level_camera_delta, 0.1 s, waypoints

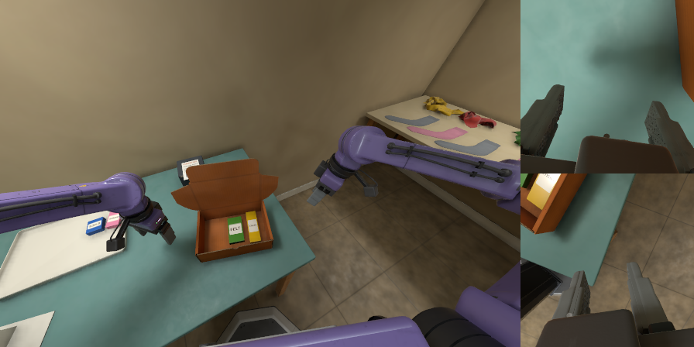R 171 435 319, -25 97 3, 54 11 83, 40. L -316 516 232, -5 100 -3, 96 4 -27, 84. Base. Camera 638, 0 72 69, 100 0 0

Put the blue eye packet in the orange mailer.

R501500500500500500500 L414503508489521502500 B500500500
